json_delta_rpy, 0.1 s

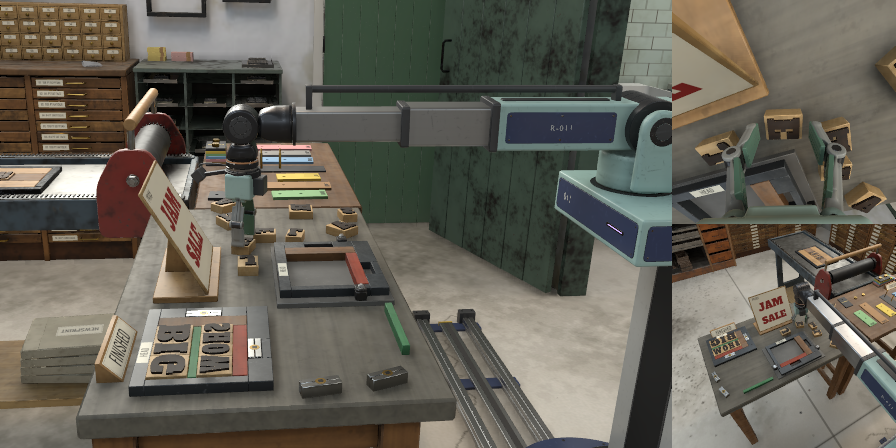R 844 -60 895, 0 0 -100, -32 -95 0, 62. Camera 861 1327 1395, -14 -94 -32, -99 14 3

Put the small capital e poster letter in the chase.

{"arm": {"position": {"x": 0.0, "y": 0.4, "z": -0.2}}}
